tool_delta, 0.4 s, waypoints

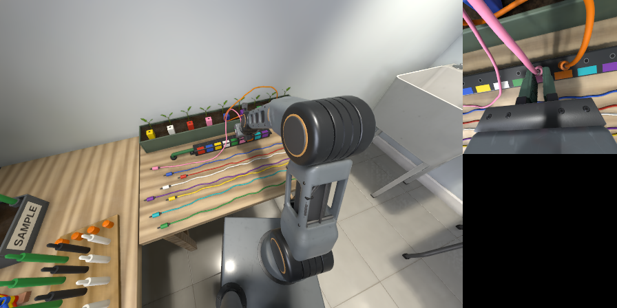R 53 536 529, -14 86 49, 95 -1 30, 13. Base. Head 1 53. Camera 603, 0 80 60, 100 0 0

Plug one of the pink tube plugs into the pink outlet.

R487500519501495500487 B500500500
